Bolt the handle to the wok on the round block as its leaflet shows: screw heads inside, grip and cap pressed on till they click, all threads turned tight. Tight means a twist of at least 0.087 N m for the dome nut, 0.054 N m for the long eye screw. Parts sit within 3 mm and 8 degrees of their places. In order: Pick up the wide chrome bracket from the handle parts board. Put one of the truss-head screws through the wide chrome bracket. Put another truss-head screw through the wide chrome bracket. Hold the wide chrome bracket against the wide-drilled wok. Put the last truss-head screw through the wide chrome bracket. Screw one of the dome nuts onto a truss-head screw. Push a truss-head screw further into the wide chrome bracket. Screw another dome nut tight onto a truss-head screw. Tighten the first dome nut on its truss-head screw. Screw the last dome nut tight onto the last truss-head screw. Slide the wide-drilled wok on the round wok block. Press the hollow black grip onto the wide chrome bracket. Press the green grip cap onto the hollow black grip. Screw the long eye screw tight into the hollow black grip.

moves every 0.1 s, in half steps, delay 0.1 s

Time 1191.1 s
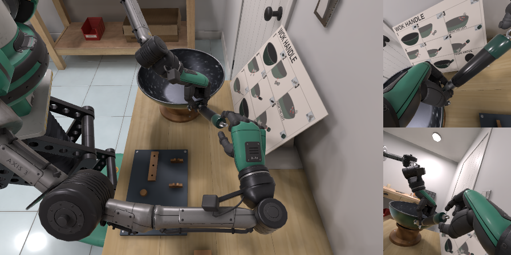C552 R519607334470551581512418556018t515524624i516571626m507543574r490540566l479539559e452599286 L506627369509598482408502461000t516462622i516446625m506455563r490456555l478458550e438549437

hold
R503500501
R503500501
R503500501
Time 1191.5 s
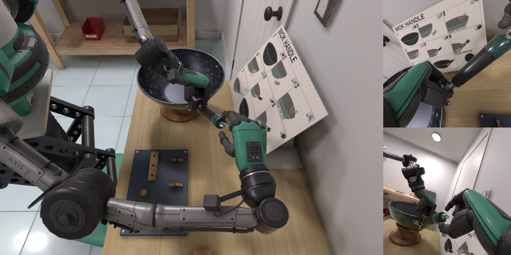C552 R519607334470551581512418556018t515524624i516571626m507543574r490540566l479539559e452599286 L506627369509598482408501461000t516462622i516446625m506455563r490456555l478458550e438549437

hold
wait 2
Rt500504500i500495500
hold
Rt500504500i500494500
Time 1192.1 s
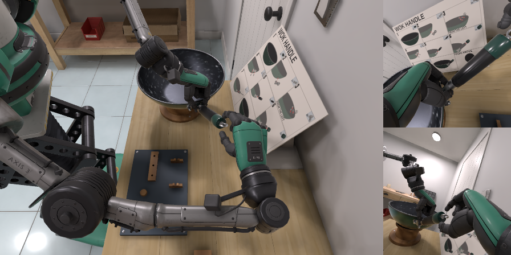C552 R519607335470551581512418556015t515526624i516569626m507543574r490540566l479539559e453599287 L506627369509598482408501461000t516462622i516446625m506455563r490456555l478458550e438549437

Rt500504500i500494500
Rt500504500i500494500
Ri500494500
Rt499504500i500494500
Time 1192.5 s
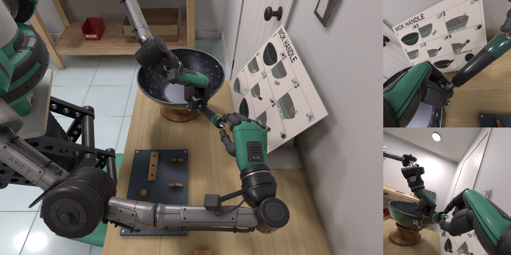C552 R519607335470551581512418556007t516530624i516561626m507543575r490540566l479539559e453599287 L506627369509598482408501461000t516462622i516446625m506455563r490456555l478458550e438549437

Rt499504500i500494500
Rt500504500i501494500
Rt500504500i501493499
Rt500504500i501495499
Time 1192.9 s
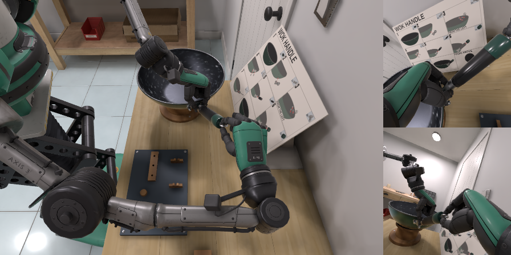C552 R519607335470551581512418556000t515535624i516554626m507543575r490540566l479539559e453599287 L506627369509598482408501461000t516462622i516446625m506455563r490456555l478458550e438549437

Rt500504500
R500500500493512519500t500504500i500499500
R502500499479534552500t500505500i499500500e442512435
R501500497469550579500t500503500i500499500
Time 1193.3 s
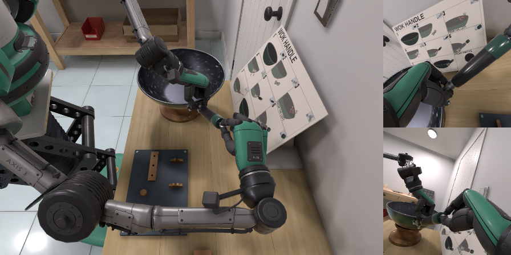C552 R520607335470552580530426560000t515539625i516553626m507543575r490540566l479539559e447600281 L506627369509598482408501461000t516462622i516446625m506455563r490456555l478458550e438549437

R498498496467556589500t501506497i502492497m500500499r500500499
R497500499476548571500t501508497i501491497m500500497r500500497l500500498e441464419
R498498501489526536500t502511496i502488495
Rt502511497i502489496m500500497r500500497l500500497
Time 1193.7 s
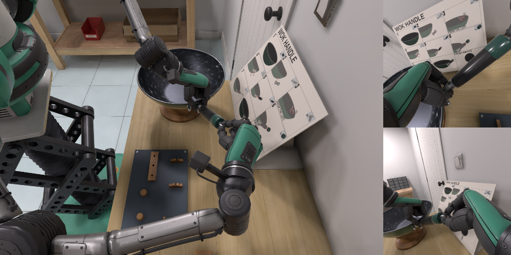C552 R519607335470552580575461553000t515541624i517549625m507543572r490540564l479539558e436595266 L505627369509598482408501461000t516462622i516446625m506455563r490456555l478458550e438549437

Rt502512496i502488495m500500497r500500497
Rm500500497l501500498
Rt501509497i501491496m500500497r500500497l501501498
R502498499498504505500m500500497l501501498
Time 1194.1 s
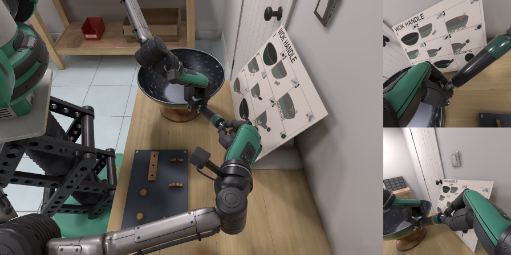C552 R519607335470551580576462553000t514541624i517548625m507543569r491540561l479539556e436595266 L506627369509598482408501461000t516462622i516446625m506455563r490456555l478458550e438549437

R502498499486524536500m500500497r499500497l500500498
R499498498473542568500m500500497l500500498
R497498499470552581500t503510497i502490497m500500497r500501497l500500498
R497498499472552580500t503513495i502488495m500501498r500501498l500501498e501406466
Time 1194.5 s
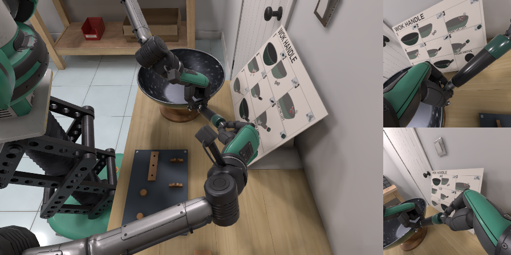C552 R519607335469552580592494539000t513541624i517549625m507543565r490540559l479540553e433587260 L506627369509598482408501461000t516462622i516446625m506455563r490456555l478458550e438549437

R499498498479538557500t504514495i502486494m500501498
R501498497489518528500t505509497i501491497r500501499l500501499
Rm500501499l500501499
Rr500501499
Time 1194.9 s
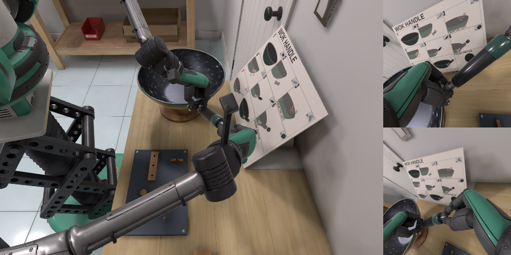C552 R519607334470551580594529517000t512542624i519549625m507544563r490541557l478541551e433575255 L506627369509598482408501461000t516462622i516446625m506455563r490456555l478458550e438549437

Rt506511496i501489495r499502499
R500498500497504504500t507514495i502486494
R500498500496508511500t508517494i503484493
R500498500496506511500
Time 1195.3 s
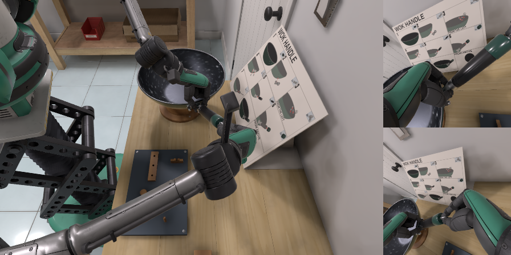C552 R519607334470552580594531515000t513542624i520547625m507545563r490543556l478542551e434575256 L506627369509598482408502461000t516462622i516446625m506455563r490456555l478458550e438549437

R500496500498502505500t505509497i498490496
Rt507508498i500492497
Rt509510497i501490496
Rt510513496i502488495
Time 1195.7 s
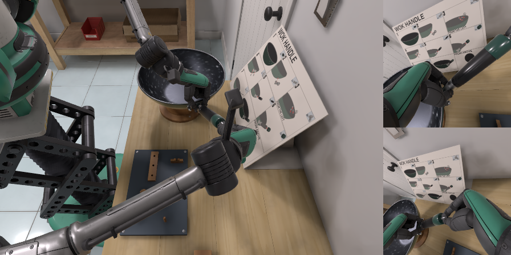C552 R519607335470551580593535513000t511541624i517548625m507545563r490543556l478542551e434574256 L506627369509598482408501461000t516462622i516446625m506455563r490456555l478458550e438549437

Rt510516494i503486494
R499498498499502503500t510519492i503483492
R499498498497506508500t510521491i504481491
R501498497494508512500
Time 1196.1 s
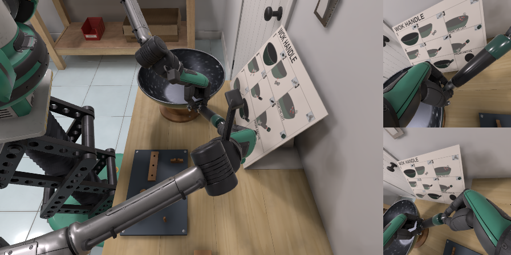C552 R519607335470551581592537511000t512542623i518548625m507545563r490543556l478542551e434574256 L506627369509598482408501461000t516462622i516446625m506455563r490456555l478458550e438549437

hold
Rt511520492
hold
Lt504469484i507531481
R499498498499500503500
R499498498497504508500t513520492
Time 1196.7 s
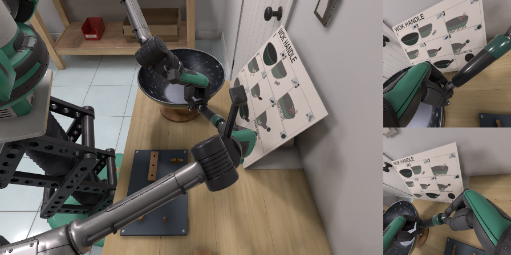C552 R519607335471552580591540508000t511543623i517548625m507545563r490543556l478542551e434574256 L506627369509598482408501461000t516462622i516447624m506455563r490456555l478458550e438549437

R499498498496506511500
hold
hold
R499498498498502505500
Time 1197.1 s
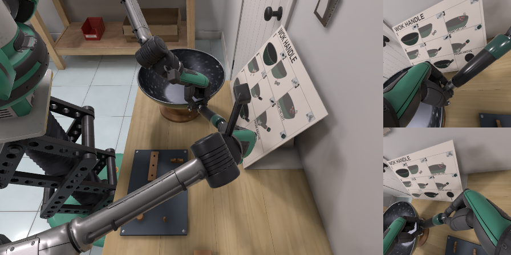C552 R519607335471551581590544504000t511542623i517548625m507545563r490543556l478542551e435574256 L506627369509598482408501461000t516462623i517447624m506455563r490456555l478458550e438549437

R499498498496504511500 Lt503472486i506528484
Lt502477490i504523488m500500499
Lt503474488i506526486
Rt514520492 Lt502477490i504523488
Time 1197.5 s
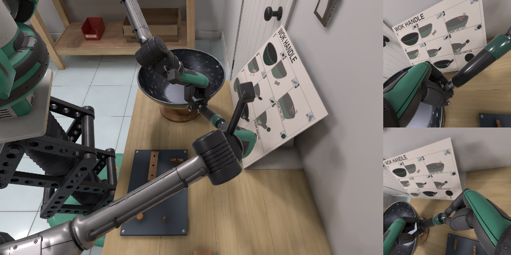C552 R519607335470551580588548502000t511542623i517548625m507545563r490543556l478542551e435574257 L506627369509598482408501461000t516462623i517447624m506455563r490456555l478458550e438549437

Lt503473488i505526486
R500498500499502503500 Lt504468484i507531482
R500498500495506509500
R500498500494508514500 Lt502475488i505524487
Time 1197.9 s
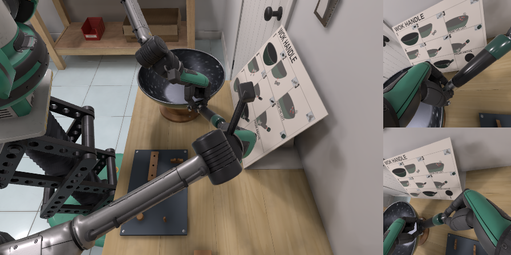C552 R519607335470551581587549501000t511542624i517548625m507545563r490543556l478542551e436574257 L506627369509598482408501461000t516462623i517447624m506455562r490456555l478458550e438549437

R500498500494506512500 Lt501483493i503517492m500500499r500500499l500499499
Lt501487496i503513495
R499498498501500502500 Lt501483494i502517493m501500500r499500500l501500500
Lt501479492i501521490m500500501r500500501l500501501
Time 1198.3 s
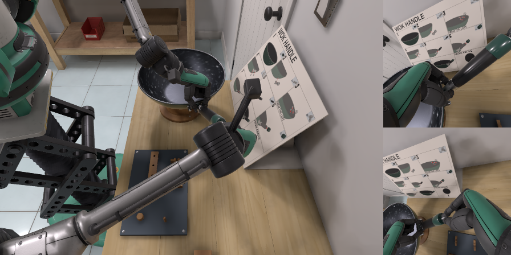C552 R519607335470552580584554496000t511542624i517548625m507545563r490543556l478542551e437574257 L506627369509598482408501461000t517463623i520446625m506455561r490456555l478457550e438549437

Lt501475489i502524487
Lt502472487i504527485
Lt503476489i505523488
R500498500498502505500 Lt502484494i503515494m500500499r500500499l501499499
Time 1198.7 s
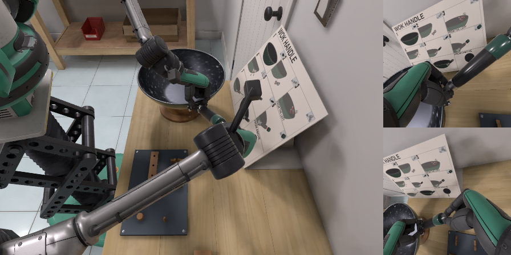C552 R519607334470551581584554497000t511542624i517548625m507545563r490543556l478542551e437574257 L506627369509598482408501461000t516462623i517447624m506455562r490456556l477458551e438549437

R500498500494506512500 Lt501487495i502513495
R500498500495508513500 Lm501500500l501500500
Lt501483493i502518492m500500501
R497498499 Lt501487495i503514494
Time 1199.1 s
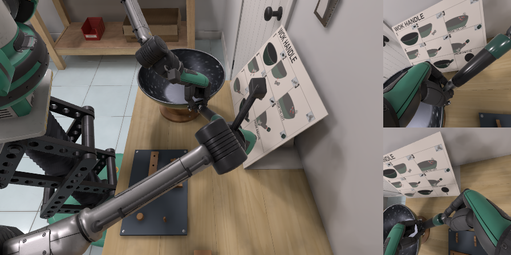C552 R519607334471551581580559492000t511542624i517548625m507545563r490543556l478542551e438575258 L506627369509598482408501461000t516462623i516446625m507455562r490456555l478458550e438549437

Lr500500501
Rt515521491 Lt501484494i499518491
Lt501486495i500516493
Lt502488496i501514494
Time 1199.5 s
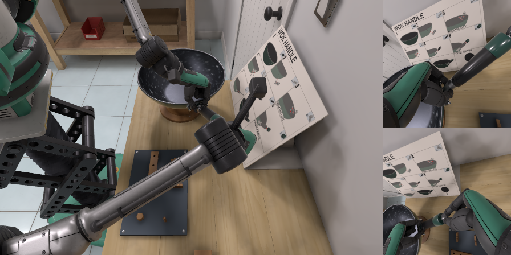C552 R519607335471551581580559492000t511542624i517548625m507545563r490543556l478542551e438575258 L506628369508598482408501461000t516462623i518446625m506455562r490457556l478458550e438549437

R497500499 Li502513495
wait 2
R499498498
hold
R499498498497500504500
R499498498495504509500
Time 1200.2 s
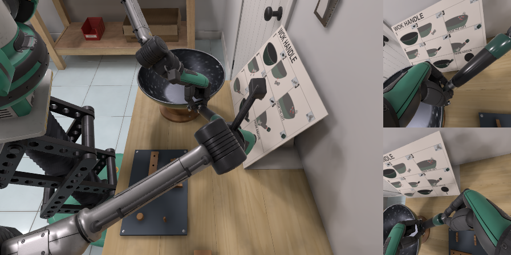C552 R519607334470551581580560492000t511542624i517548625m507545563r490543556l478542551e438575258 L506628369508598482408501461000t516462623i516447625m506455562r490456556l478458551e438549437

R499500498495508513500
R499498498496506511500
hold
Lt503483493i503516493
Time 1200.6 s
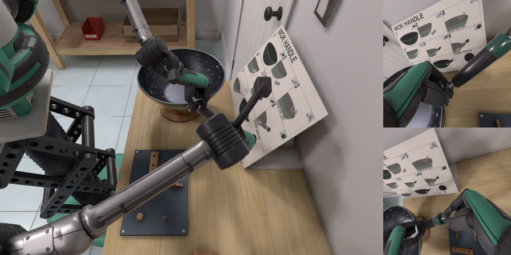C552 R519607334471551581576564487000t510542624i517548625m507545563r490543556l478542551e438575259 L506628369509598482408501461000t516462623i516447625m506455562r490456556l478458551e438549437

Lt503486495i502512495
Rt512516494i502486494 Lt504481492i504518491
R499498498499498503500t504505498i500495498 Lt504478490i504521489
Rt500499500i500501500 Lt504479491i504520490
Rt500498500i499502501 Lt503487495i502512495r499500499
Rt501499500i499503501 Lt503484493i502515493
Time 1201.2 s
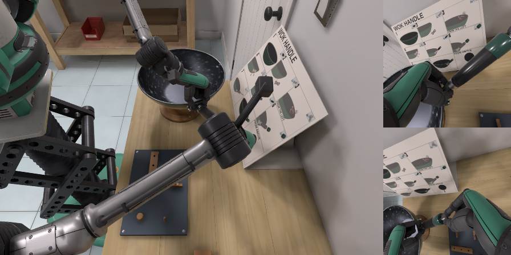C552 R519607334470551580575565487000t509540624i518547624m507545563r490543556l478542551e439575259 L506628369508598482408501461000t516462623i517447624m506455563r490456556l478458551e438549437

Rt501499500i499504501 Lt504480491i504519491
Rt503495500i499508500m500499502r500499501l500499501 Lt504481492i504518492
R498500501t505487501i498517500m500499506r500499502 Lt504480492i504519491
Rt507480500i498522498m500498507r500498506l501498505 Lt504477490i504522489
